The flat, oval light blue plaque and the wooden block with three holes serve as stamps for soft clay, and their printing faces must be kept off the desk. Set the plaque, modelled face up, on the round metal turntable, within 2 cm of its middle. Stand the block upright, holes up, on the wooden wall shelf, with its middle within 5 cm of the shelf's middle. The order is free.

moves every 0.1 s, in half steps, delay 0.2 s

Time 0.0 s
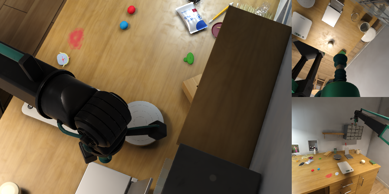C566 R495718314500600500540500408040e476679328

hold
R498504507
R495512515
R490526531
R487540545
R482552560500502500500
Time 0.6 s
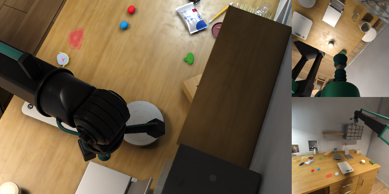C566 R494721318500600500540500408040e475682331

R476562571500504500500
R474568578500506500500
R475570580500508500500
R475570580500508500500
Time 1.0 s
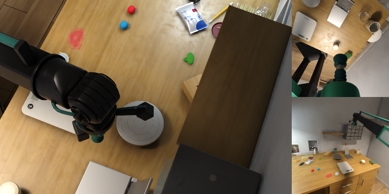C566 R489734333500600500537500407040e469694345

R475572582500508500500
R475568580500510500500
R475570580500510500500
R474570581500510500500
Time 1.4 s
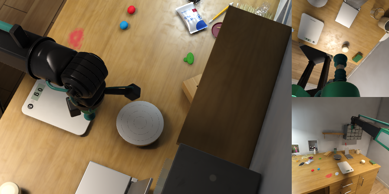C566 R484748348500600499532499405040e465705358

R475568580501510499500
R474570581503510500500
R475570580500508500500
R474570578500508500500
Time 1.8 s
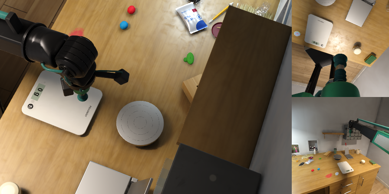C566 R479763366500600500524500403040e458720375

R475568580500510500500
R474570581500510500500
R475568580500510500500
R474568578500510500500
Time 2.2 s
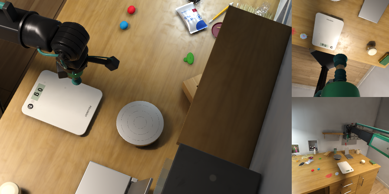C566 R473781386500600499517499401040e450737395

R474570578500510500500
R475570577503510500500
R475572580503510500500
R475574580500510500500
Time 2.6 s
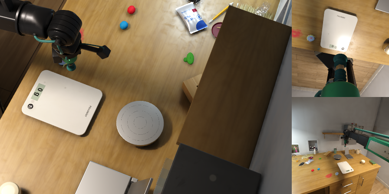C566 R467796403500600500509500400040e443750410

R477574575500508500500
R477576573500508500500
R477578570500508500500
R477580570501508499500
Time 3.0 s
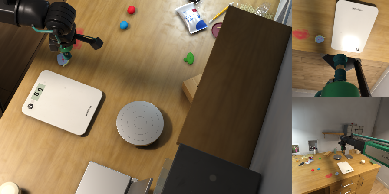C566 R462813420500600500502500400040e438765425

R479584568501506499500
R480586561500504500500
R482590557500504500500
R485584546
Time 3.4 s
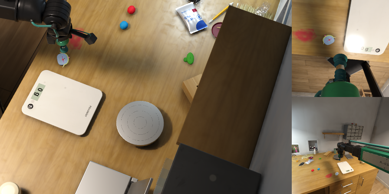C566 R457832435500600499497499400040e433780437

R490574534
R492560524
R495540515
R498522507
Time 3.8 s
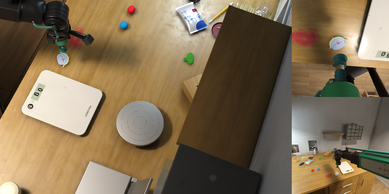C566 R455848443500600499496499400040e431794444

hold
R500500500
hold
hold
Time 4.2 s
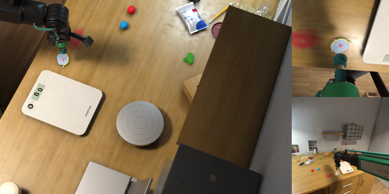C566 R455851444500600500496500400040e430796445

R500506500
R499516501500500500460
R499530501
R496546501
R496552501
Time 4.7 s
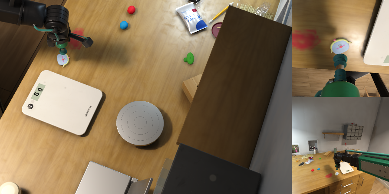C566 R454854444500600500496500400040e430799445

R499546501
R500536500
R500524500
R499514499
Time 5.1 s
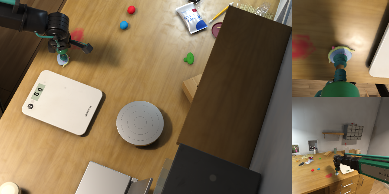C566 R454864444500600500496500400000e430808445

R500506500
hold
hold
R500490500
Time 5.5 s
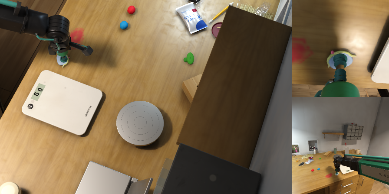C566 R454866444500600500496500400000e430809445

R500474500
R500456500
R500446500
R500454500
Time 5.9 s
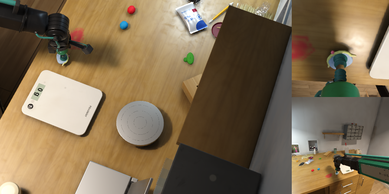C566 R454861444500600500496500400000e430805445

R499468501
R500484500
hold
R500500500
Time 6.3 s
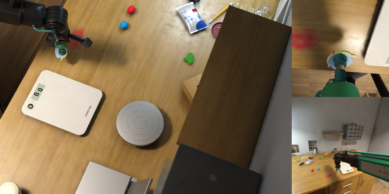C566 R454853444500600500496500400000e430798445

hold
R501498499
R506492495
R513484488
R527472476
R540464463500504500500
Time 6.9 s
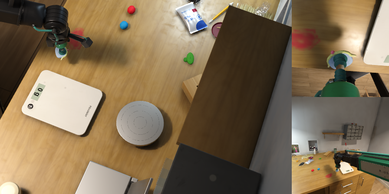C566 R455852443500600500496500400000e431797444

R555466450500506500500
R566472439500508500500
R574482432500510500500
R578490428500510500500
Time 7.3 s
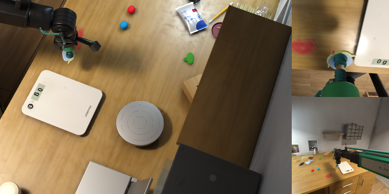C566 R464845434500600500493500400000e442791435

R578498428500512500500
R577500430500512500500
R578500428499510501500
R577500430497510500500
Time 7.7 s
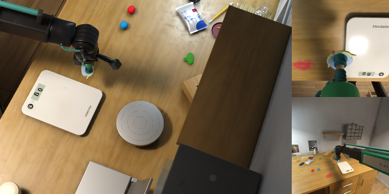C566 R479843420500600501486501401000e455790424

R577500430499512499500
R578500428500512500500
R577502430500510500500
R575506431499510499500
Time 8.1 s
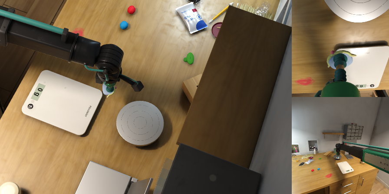C566 R496843405500600500478500403000e472791410

R569520436
R559534446500504500500
R540546463
R519548482
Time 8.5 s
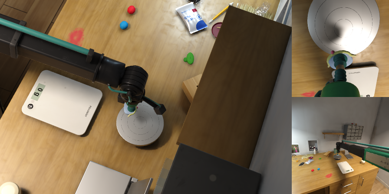C566 R514846388500600500471500404000e492795394

R506536495
R501524499
R500514500
hold
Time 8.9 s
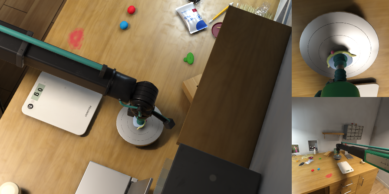C566 R518855384500600500470500405000e495802392

hold
R500500500500500500530
hold
hold
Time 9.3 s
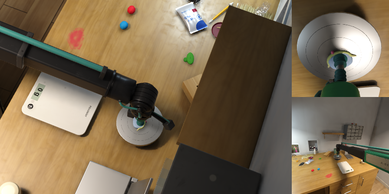C566 R518856384500600500470500405000e495803392

hold
hold
hold
R500496500
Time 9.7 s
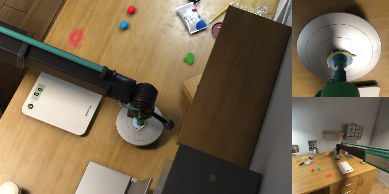C566 R518856384500600500470500405040e495803392

R500486500
R500474500
R500462500
R500462500
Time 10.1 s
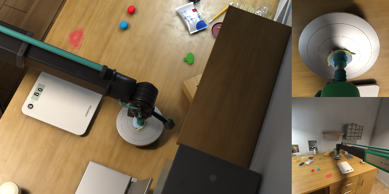C566 R518853384500600500470500405040e495800392

R500468500
R500482500
R500492500
hold
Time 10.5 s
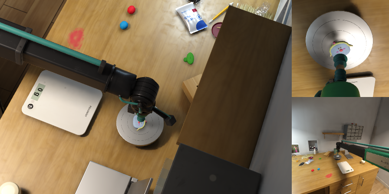C566 R518847384500600500470500405040e494795392

hold
hold
R508492503
R518480508500496500500
R536470513500488500500
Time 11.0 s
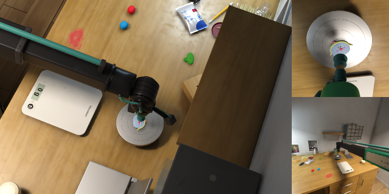C566 R519845384500600500470500405040e495793392

R552464518500480500500
R561466522500472500500
R567474526500466500500
R570482526500464500500
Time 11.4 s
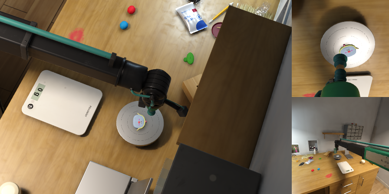C566 R527839387500600500481500402040e502789394

R570490526500464500500
R574496527500462500500
R573500526500462500500
R574504527500462500500
